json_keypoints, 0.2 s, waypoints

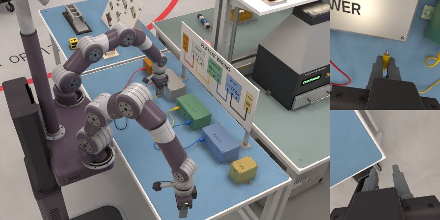R 261 -497 182, 1 -1 -100, -31 -95 1, 32. L 530 249 63, 0 0 -100, 2 -100 0, 13. Base. Camera -146 -1153 1349, 34 66 -67, 90 -44 1
{"right": {"points": [260.3, -496.0, 302.2, 269.3, -472.5, 182.0, 253.1, -521.7, 182.4]}, "left": {"points": [529.6, 248.9, 183.4, 530.2, 232.2, 63.5, 529.5, 264.8, 63.4]}, "base": [0.0, 0.0, 0.000]}

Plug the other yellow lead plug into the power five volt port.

{"right": {"points": [260.3, -495.5, 302.4, 269.2, -472.0, 182.3, 253.0, -521.3, 182.6]}, "left": {"points": [529.2, 284.1, 175.6, 529.9, 274.2, 55.6, 529.5, 294.2, 55.6]}, "base": [-0.1, 0.0, 0.000]}
